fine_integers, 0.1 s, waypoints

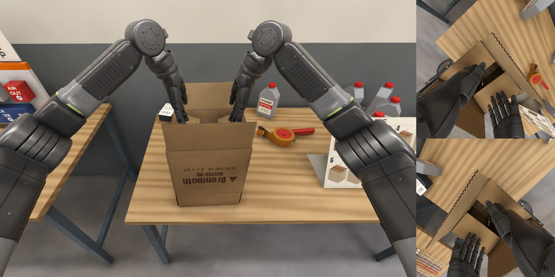R 556 -12 1169, 1 90 -44, 7 -44 -89, 31, tips 56 104 74, 27 143 97, 4 157 97, -17 142 102, -40 122 85. L 552 6 1175, 5 -90 -44, -6 -44 90, 31, tips 56 -104 74, 27 -144 97, 4 -157 98, -18 -144 98, -40 -122 86. Base. Head 0 43. Camera 77 0 1481, 72 0 -69, 0 -100 0
55595,-1189,116878,-20271,-710,-547,3135,5577,10398,7421,2666,14338,9692,383,15729,9734,-1736,14153,10179,-3967,12249,8523,55168,557,117480,20241,-248,849,3139,5561,-10375,7416,2680,-14364,9675,422,-15664,9777,-1753,-14446,9758,-4008,-12229,8556,0,0,0,-11,7589

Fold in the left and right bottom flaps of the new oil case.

56436,-1429,123296,-19934,-712,-528,3026,5582,10437,7438,2659,14318,9700,383,15629,9834,-1763,14460,9770,-4012,12189,8586,54184,905,123986,19944,-343,856,3075,5533,-10349,7405,2674,-14377,9660,422,-15364,10177,-1759,-14439,9765,-4012,-12222,8564,-12,-10,-2,-37,7587
